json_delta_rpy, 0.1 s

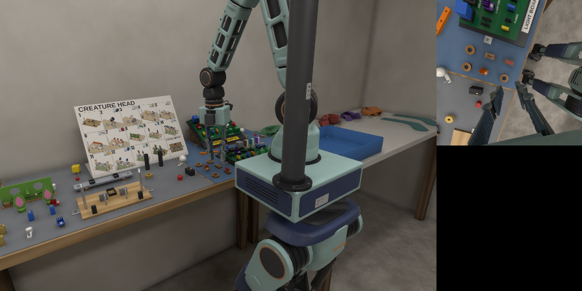R 316 80 95, 0 -1 -100, -85 -53 1, 34. Base. Camera -444 580 448, 79 -53 -33, -56 -82 -3

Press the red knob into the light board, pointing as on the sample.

{"arm": {"position": {"x": 13.6, "y": 25.5, "z": -0.4}, "rotation": {"roll": 0.1, "pitch": 0.1, "yaw": 3.7}}}
